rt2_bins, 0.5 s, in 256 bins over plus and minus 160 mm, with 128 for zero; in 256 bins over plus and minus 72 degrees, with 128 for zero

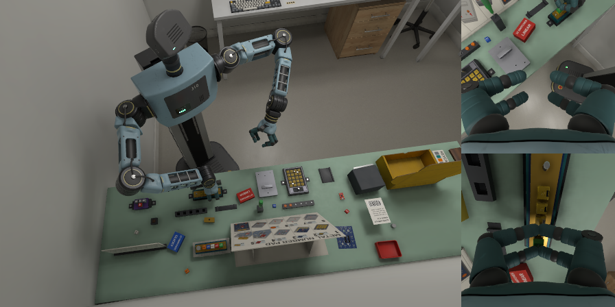R 392 -118 851, 0 0 -100, -91 41 0, 0, tips 19 -5 109, 19 7 109, -19 6 108, -19 -6 108. L 382 185 989, 21 -58 -79, -94 -33 0, 29, tips 19 22 109, 19 -23 109, -19 -22 109, -19 23 109. Base. Camera 811 -217 2055, -40 22 -89, 58 81 -6

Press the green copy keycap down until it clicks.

0 128 128 120 128 128 128 255 128 127 128 128 128 128 128 129 129 128 127 128 128 128 128 128 128 128 189 128 128 128 128 128 128 128 128 128 128 128 128 128 128 128
